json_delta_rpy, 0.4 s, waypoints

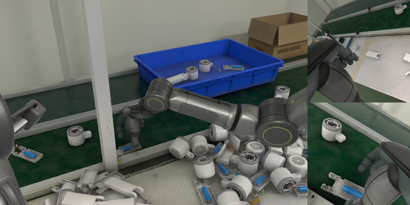R 790 -341 31, 13 15 -98, 78 -62 1, 48, tips 18 11 148, 18 101 149, 7 52 89, -11 48 78, -26 46 71. L 729 266 303, 0 0 -100, -100 0 0, 114, tips 18 13 147, 25 -124 148, 5 -125 149, -15 -125 145, -33 -123 122. Camera 424 384 630, 30 -82 -49, -94 -33 -2

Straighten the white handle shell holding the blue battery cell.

{"right": {"position": {"x": 7.6, "y": -7.2, "z": -9.5}, "rotation": {"roll": 0.3, "pitch": -0.4, "yaw": 0.0}, "thumb": {"thumb_x": 0.1, "thumb_y": -0.3, "thumb_z": 0.0}, "index": {"index_x": 0.0, "index_y": 0.2, "index_z": 0.0}, "middle": {"middle_x": -0.2, "middle_y": 0.2, "middle_z": -0.3}, "ring": {"ring_x": 0.0, "ring_y": 0.0, "ring_z": 0.1}, "little": {"little_x": 0.2, "little_y": 0.0, "little_z": 0.1}}, "left": {"position": {"x": 0.1, "y": 0.0, "z": -0.1}, "rotation": {"roll": 0.0, "pitch": -0.1, "yaw": 0.0}}}
